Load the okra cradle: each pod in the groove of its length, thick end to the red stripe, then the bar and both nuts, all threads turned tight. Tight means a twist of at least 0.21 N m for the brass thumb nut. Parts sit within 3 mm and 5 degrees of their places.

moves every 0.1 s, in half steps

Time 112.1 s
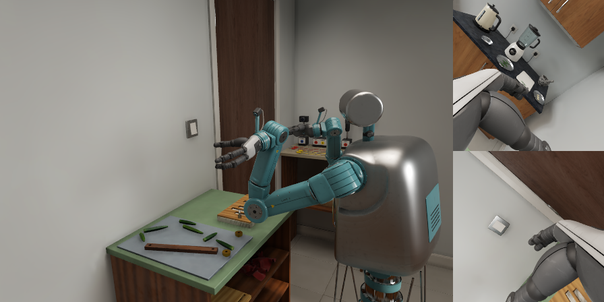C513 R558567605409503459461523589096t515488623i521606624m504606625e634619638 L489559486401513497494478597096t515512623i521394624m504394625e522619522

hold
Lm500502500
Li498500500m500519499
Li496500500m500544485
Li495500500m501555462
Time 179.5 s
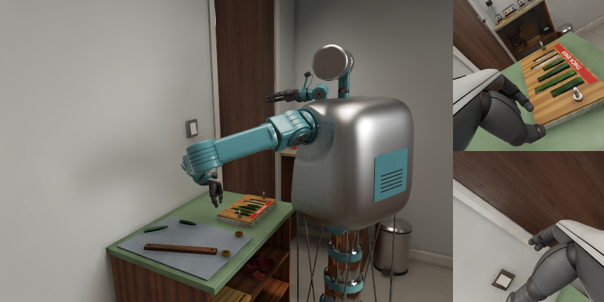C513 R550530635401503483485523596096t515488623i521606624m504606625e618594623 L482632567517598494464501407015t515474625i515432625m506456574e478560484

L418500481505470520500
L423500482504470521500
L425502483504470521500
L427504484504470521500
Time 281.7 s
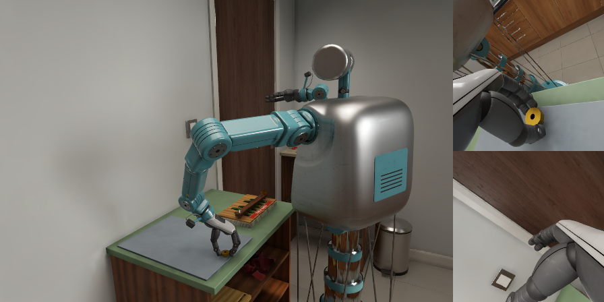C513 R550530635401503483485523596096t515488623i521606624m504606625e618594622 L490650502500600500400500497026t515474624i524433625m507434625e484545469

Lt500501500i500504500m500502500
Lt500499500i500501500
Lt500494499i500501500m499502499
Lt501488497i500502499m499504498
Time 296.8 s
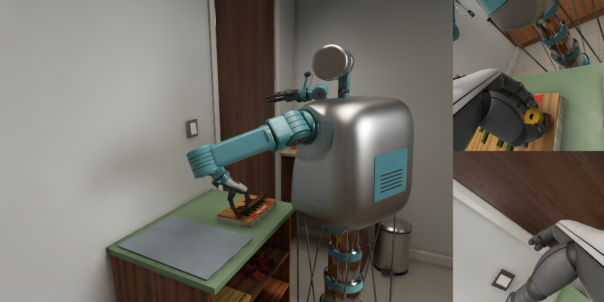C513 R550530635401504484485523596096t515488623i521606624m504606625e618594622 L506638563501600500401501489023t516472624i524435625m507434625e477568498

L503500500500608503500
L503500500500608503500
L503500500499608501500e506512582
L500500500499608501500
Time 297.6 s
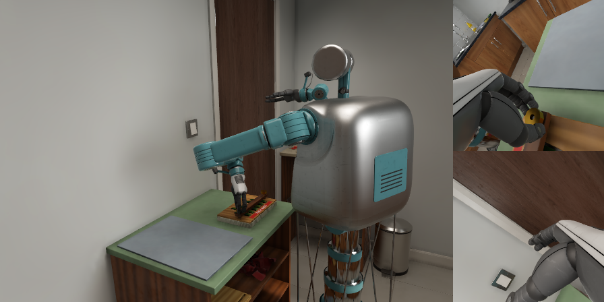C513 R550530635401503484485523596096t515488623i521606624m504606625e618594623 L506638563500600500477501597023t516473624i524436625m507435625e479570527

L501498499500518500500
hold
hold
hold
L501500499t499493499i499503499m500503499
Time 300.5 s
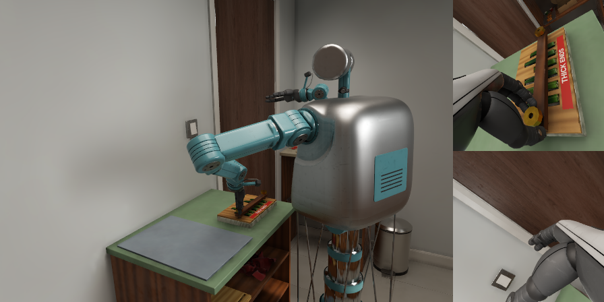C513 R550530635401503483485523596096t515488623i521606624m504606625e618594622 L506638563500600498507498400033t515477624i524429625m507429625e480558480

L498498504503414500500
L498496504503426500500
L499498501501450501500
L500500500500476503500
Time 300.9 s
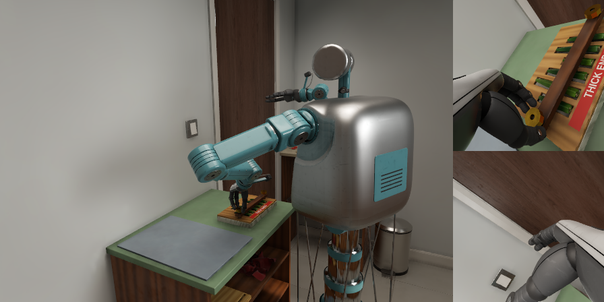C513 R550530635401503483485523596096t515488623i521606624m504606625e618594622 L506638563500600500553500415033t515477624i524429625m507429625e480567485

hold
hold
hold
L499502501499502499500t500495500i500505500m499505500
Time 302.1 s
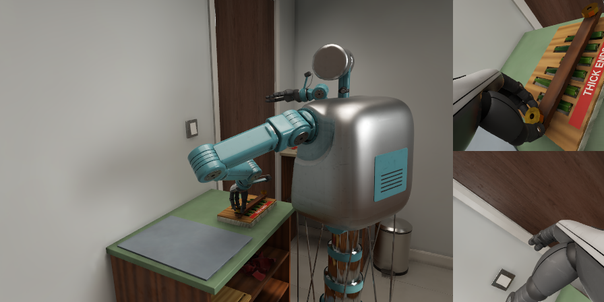C513 R550530635401503483485523596096t515488623i521606624m504606625e618594622 L506638563500600500549500413023t516472624i524434626m506435625e480566484

L500500500501550499500i499507498m500506498
L500500500499566499500t500489497
L500502500499574499500
L500500500500574500500
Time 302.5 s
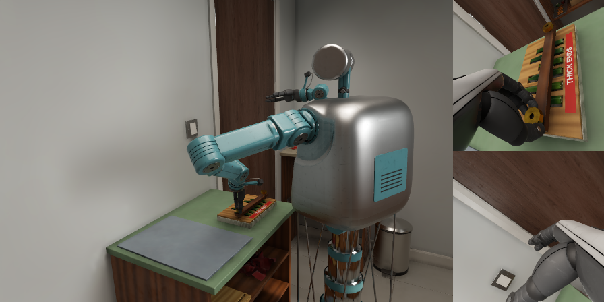C513 R550530635401503483485523596096t515488623i521606624m504606625e618594622 L506638563501600499503499400022t516472624i524434625m506435625e480559480

L500500500500568500500
L500500500500562500500
L500500500500560500500
L499500499500564500500
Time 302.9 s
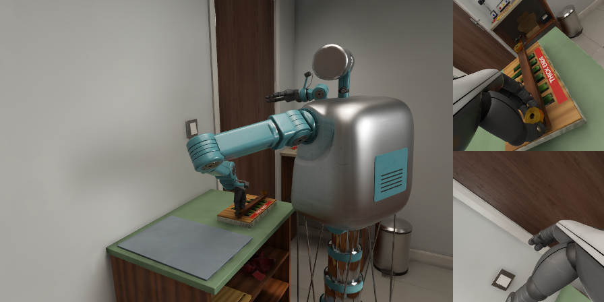C513 R550530635401503483485523596096t515488623i521606624m504606625e618594622 L505638563500600499459499409022t516472624i524434625m506435625e479557481

L499500499500568500500
L500500500500570500500
L501500499500580500500
L501500499500594500500
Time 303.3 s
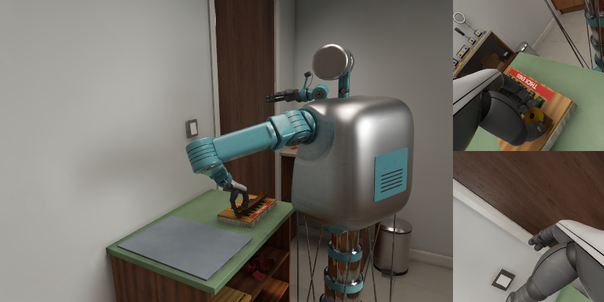C513 R550530635401503484485523596096t515488623i521606624m504606625e618594622 L505638564500600499423499436022t516472624i524434625m506435625e477561487

L501500499500604500500
L500500500500608500500
L500500500500608500500
L501500499500608500500
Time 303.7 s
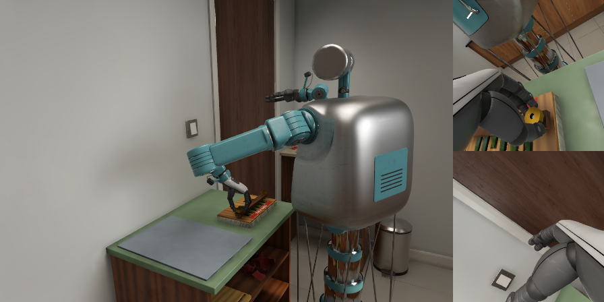C513 R550530635401503484485523596096t515488623i521606624m504606625e618594622 L506638564501600500401501517022t516472624i524434625m506435625e476569503

L501500499499608501500
L500500500499606501500e506512582
L499500499499606501500
L499500499500606500500t499489497
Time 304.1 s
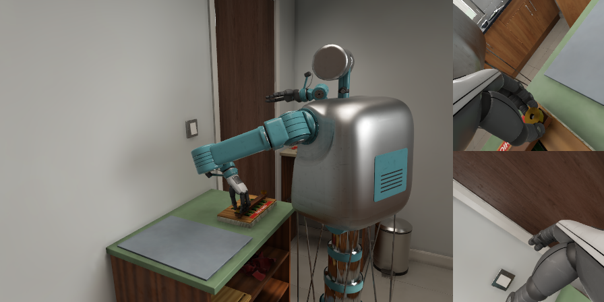C513 R550530635401503484485523596096t515488623i521606624m504606625e618594622 L506638564501600500434501575022t516472624i524434625m506435625e478572520

L500498500500594500500e507492554
L500498500500576500500e502476545
L499498499499548501500
L500498500499520501500
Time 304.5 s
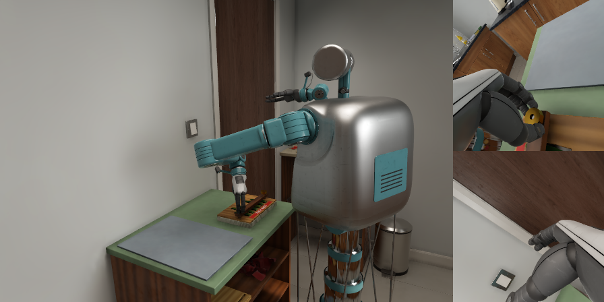C513 R550530635401503484485523596096t515488623i521606624m504606625e618594622 L506638564501600499485501599023t515472624i524435625m506435625e479570529

hold
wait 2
Lt500492498i500504499m500504498
L499500499501498499500t500498500i500501500m500501500
L499500499501494499500t500501500i500499500m500499500
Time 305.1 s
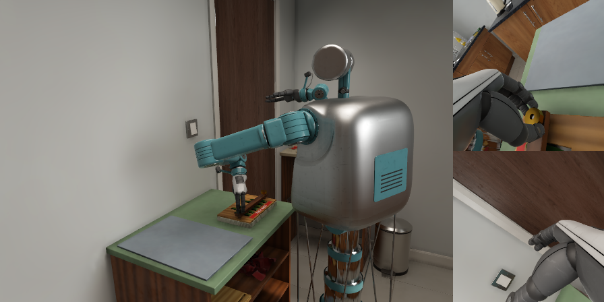C513 R550530635401503483485523596096t515488623i521606624m504606625e618594622 L506638564501600499485501599023t515473624i524434625m506435625e479570529

L500498500500488500500t500501500i500498500m500499500
L500500500500474500500t500501500i500498500m500498500e496494493
L500500500500458500500t500502500i500497500m500497500
L500500500500430500500t500503500i500497500m500497500
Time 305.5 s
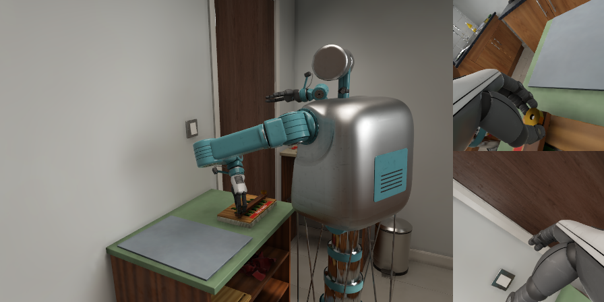C513 R550530635401503483485523596096t515488623i521606624m504606625e618594623 L506638564501600500472501596027t514475624i524432625m506433625e478569527

L500500500500404500500
L499500499500392500500m500498500
L499500499500392500500e489488425
L500500500500392500500t501500500
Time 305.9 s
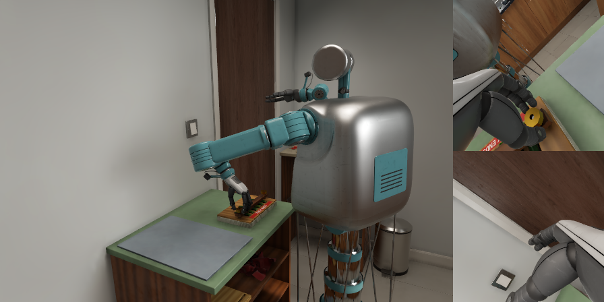C513 R550530635401503483485523596096t515488623i521606624m504606625e618594623 L505638563500600500412500548033t514477624i524430625m506430626e476568514

L500500500500390500500
L501500499500390500500
L501500499500392500500
L500500500501392499500
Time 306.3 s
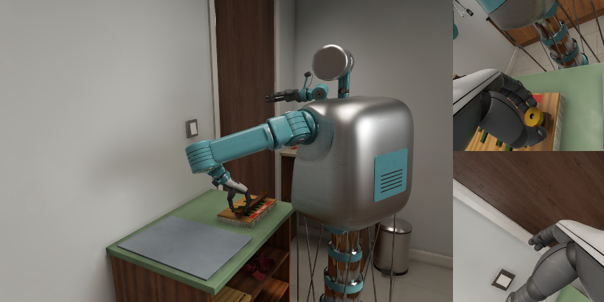C513 R550530635401503483485523596096t515488623i521606624m504606625e618594623 L505638563500600499404499470033t515477624i524430625m506429626e476564495

L500500500503394500500
L501500499501410501500
L503500500500428500500
L503500500501436499500
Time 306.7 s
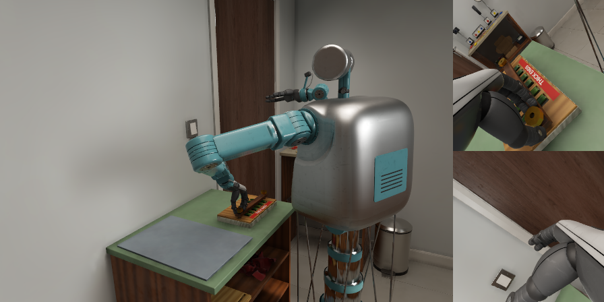C513 R550530635401503483485523596096t515488623i521606624m504606625e618594623 L505638563500600499443499418033t515477624i524430625m506429626e478558483

L503500500501438499500
L503500500500440500500
L500500500500440500500
L500500500500440500500
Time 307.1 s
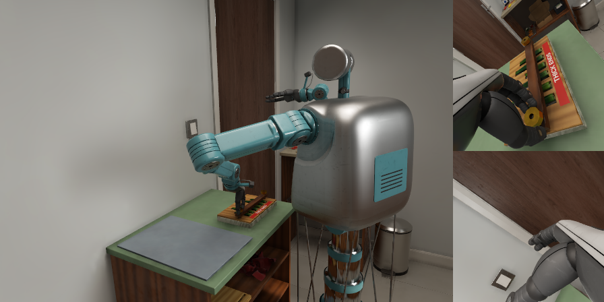C513 R550530635401503483485523596096t515488623i521606624m504606625e618594623 L506638563500600499478499402033t515477624i524430625m506429626e479557480

L500500500500430500500
L500498503501414501500e503540511
L498496504503412500500
L499498501503426500500
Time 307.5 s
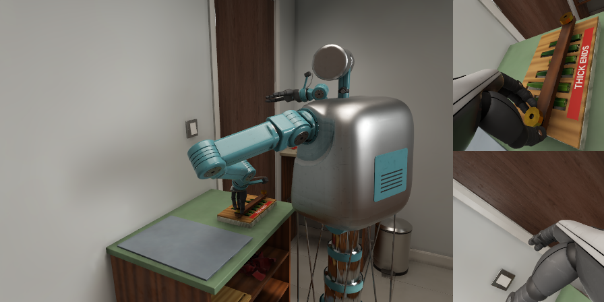C513 R550530635401503483485523596096t515488623i521606624m504606625e618594622 L506638563501600499539499408033t515477624i524430625m506429626e480564482

L499500501501450501500
L500500500499476501500
hold
L500500500500500500500
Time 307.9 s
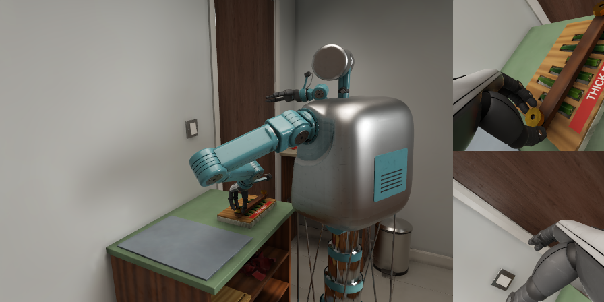C513 R550530635401503483485523596096t515488623i521606624m504606625e618594622 L506638563500600500559500419033t515477624i524430625m506429626e480569485

hold
hold
L499502499t500497500i500503500m500503500
L499504499499502501500t500495500i500505500m500506500
Lt500495500i500505500
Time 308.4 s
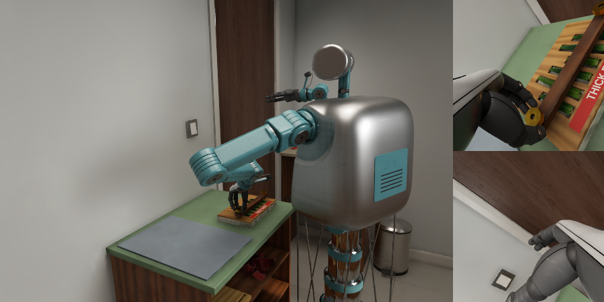C513 R550530635401503483485523596096t515488623i521606624m504606625e618594622 L506638563500600500558500419030t515476624i524431625m506431626e480569485

L500502500500502500500t500496500i500505500m500506500
L500500500500504500500t500499500i500501500m500501500
L500500500500506500500t500495498i499502499m500503498
L500500500500508500500t501490497i499504498m500504497
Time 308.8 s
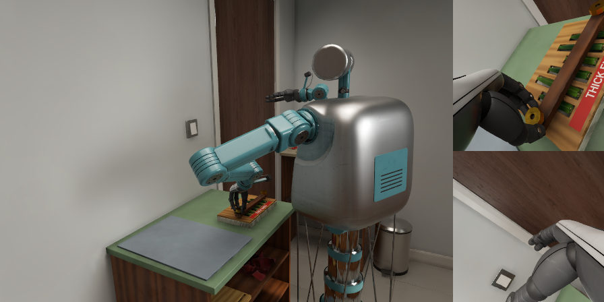C513 R550530635401503483485523596096t515488623i521606624m504606625e618594622 L505638563500600500556500417025t515474625i524434626m506435626e480569484

L500500500500514500500t501488497i499506498m500506497
L500500500500532500500
L500500500500550500500t500489498m500505499
L500500500500564500500
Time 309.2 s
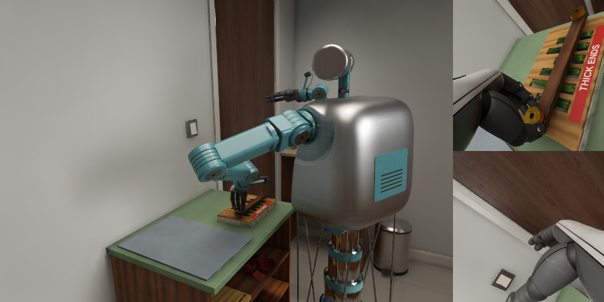C513 R550530635401503483485523596096t515488623i521606624m504606625e618594622 L505639563500600499541500409022t516472624i524435625m506435625e480564481

L500500500499574499500
L501500499499576499500
L500500500501570499500
L500500500501564499500
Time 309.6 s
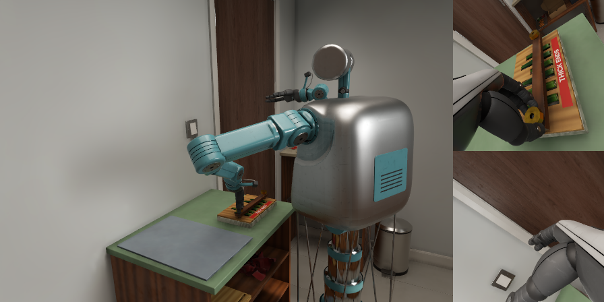C513 R550530635401503483485523596096t515488623i521606624m504606625e618594622 L505639563500600499485499401022t516472624i524435625m506435625e480558479

L500500500500562500500
L500500500500564500500
L500500500500568500500
L500500500500570500500
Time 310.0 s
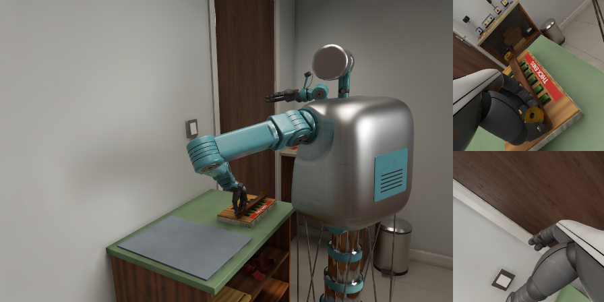C513 R550530635401503483485523596096t515488623i521606624m504606625e618594622 L505639564500600499443499418022t516472624i524434625m506435625e479559483

L501500499500580500500
L501500499500596500500
L501500499500606500500
L501500499500608500500
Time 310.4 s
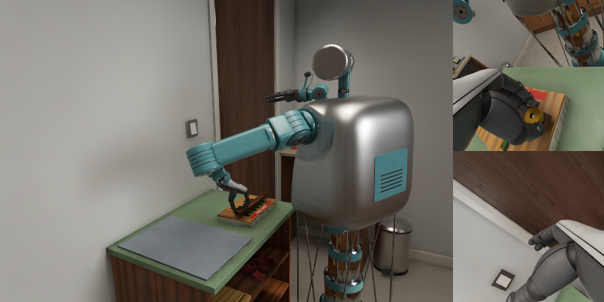C513 R550530635401503484485523596096t515488623i521606624m504606625e618594622 L505639564500600500405500470022t516472624i524434625m506435626e477566494

L501500499500608500500e496532589
L501500499499608501500
L499500499499608501500
L499500499499606501500
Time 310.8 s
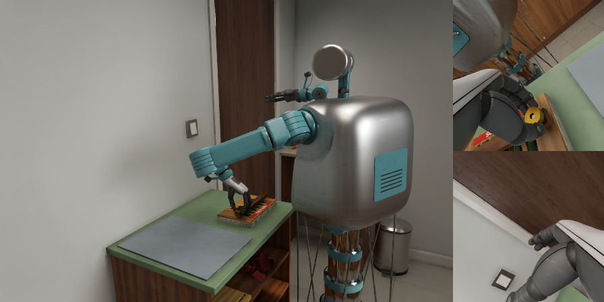C513 R550530635401503484485523596096t515488623i521606624m504606625e618594622 L506639564500600500411500546022t516472624i524435625m506435626e477572512

L499500499499606501500e509506574
L499500499499606501500
L499498499499592501500e504482557
L499498499499572501500e499470545
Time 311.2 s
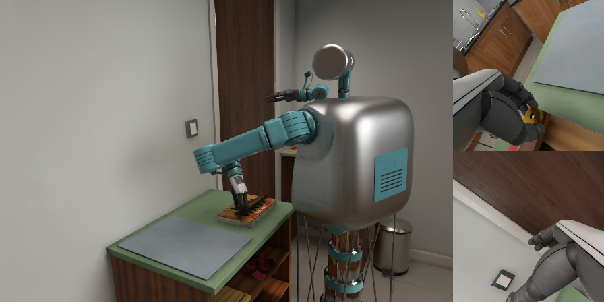C513 R550530635401503484485523596096t515488623i521606624m504606625e618594622 L506639564500600500466500594022t515472624i524435625m506435626e479572525

L499500499500544500500
hold
L499498499500502500500
hold
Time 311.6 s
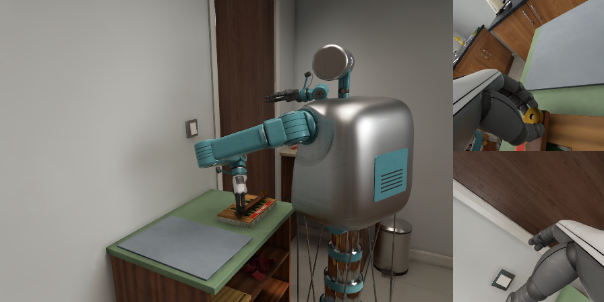C513 R550530635401503483485523596096t515488623i521606624m504606625e618594622 L506639564500600500485500599022t515472624i524435625m506435626e479570529

hold
Lt500493498i499503499m500504498
L499500499500496500500t500498500i500501500m500501500
L499500499500492500500t500501500i500499500m500499500
L500500500500486500500t500501500i500498500m500498500e497494497
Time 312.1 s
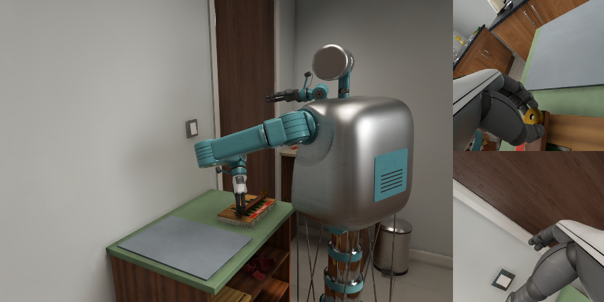C513 R550530635401503483485523596096t515488623i521606624m504606625e618594622 L506639564500600499484501599024t514474625i524434625m506434626e479570529

L500500500500472500500t501502500i500498500m500498500
L500500500501454499500t501502500i500497500m500497500
L500500500501428499500t500503500i500496500m500496500
L500500500500404500500i500498500
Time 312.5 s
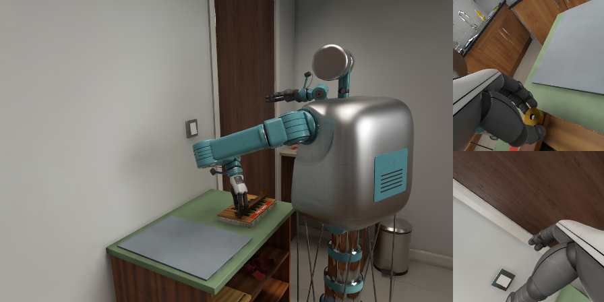C513 R550530635401503483485523596096t515488623i521606624m504606625e618594622 L506638564500600500453500588030t515476625i524431625m506430626e478569525

L500500500500392500500t500502500i500499500
L500500500500392500500t500501500e488486423
L500500500500392500500i500499500m500500499
L500500500501390499500
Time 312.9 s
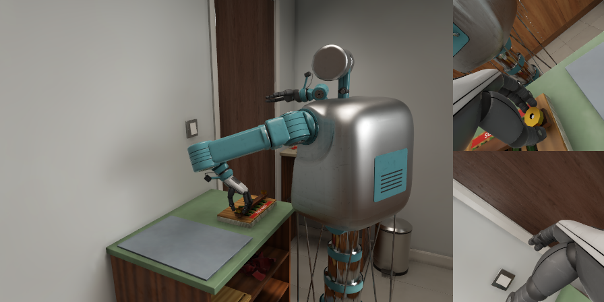C513 R550530635401503483485523596096t515488623i521606624m504606625e618594623 L506639564500600499408500538033t515477625i524430625m506429626e475567510

L501500499503390500500
L500500497503392500500
L500500500501392499500
L500500500500394500500
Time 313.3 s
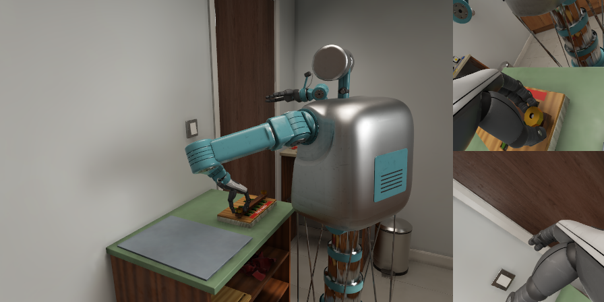C513 R550530635401503483485523596096t515488623i521606624m504606625e618594623 L505639564500600499412499452034t515477625i524429625m506429625e477562491

L501500499500410500500
L503498500503428500500
L503500500501438499500
L503500500501440499500
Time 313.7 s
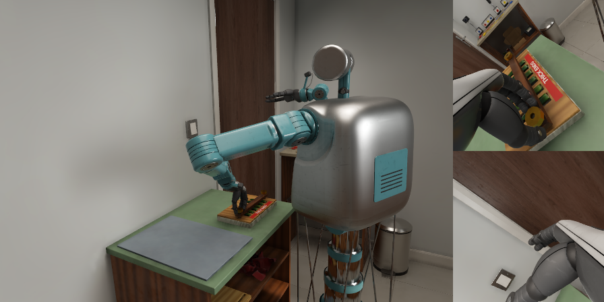C513 R550530635401503483485523596096t515488623i521606624m504606625e618594623 L505639564499600499448499415034t515477625i524429625m506429625e479558482

L501500499500442500500
L500498500500442500500
L499500501500440500500
L500502500500430500500
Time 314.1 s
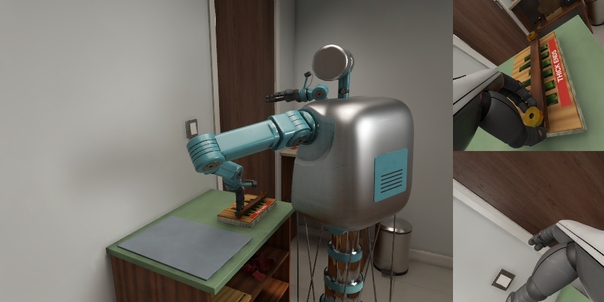C513 R550530635401503483485523596096t515488623i521606624m504606625e618594623 L506639563500600499493499400034t515477625i524429625m506429625e480557480

L500500503501414501500e503540511
L498498504503412500500
L499498501503424500500
L499498501501448501500
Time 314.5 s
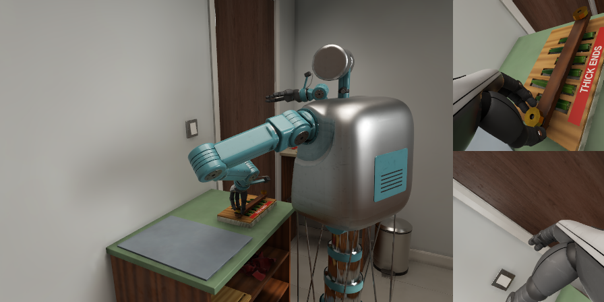C513 R550530635401503483485523596096t515488623i521606624m504606625e618594622 L506639563501600500544499410034t515477625i524429625m506429625e480566483

L500500500500474500500
hold
hold
L500500500
Lt500497500i500502500m500502500
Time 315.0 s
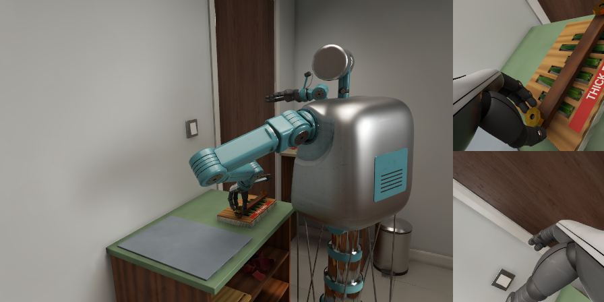C513 R550530635401503483485523596096t515488623i521606624m504606625e618594623 L506638563501600500559500419034t515477625i524429625m506429625e480569485

L501500501499500501500t500494500i500504500m500504500
L501500501500502503500i500504500m500504500
Lt500498500i500504500m500504500
L500500500500502500500t500500499i500504500m500504500
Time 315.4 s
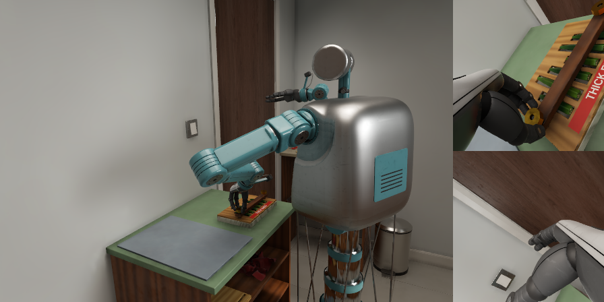C513 R550530635401503483485523596096t515488623i521606624m504606625e618594623 L506638564499600500558500419026t515474625i524434625m506433625e480570485

L500500500500504500500i500504500m500504500
L500500500500504500500i500505500m500499500
L500500500500508500500t501494499i499500499m500501499
L500500500500514500500t501489498i499502499m500503499
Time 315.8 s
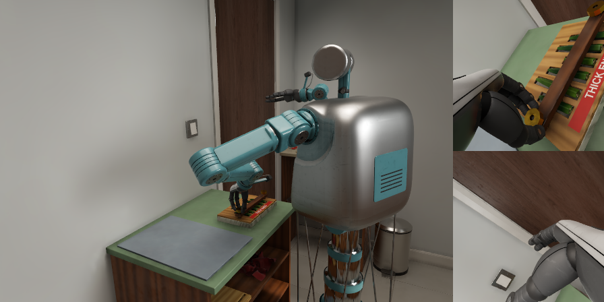C513 R550530635401503483485523596096t515488623i521606624m504606625e618594623 L506638564499600500554500416025t515474624i524435625m506434625e480569484

L499500499500530500500t501488498i499503499m500505499
L500500500500548500500t500491498m500503499
L500500500499564499500m500503499
L500502500499576499500t500490498i499505499m500504499
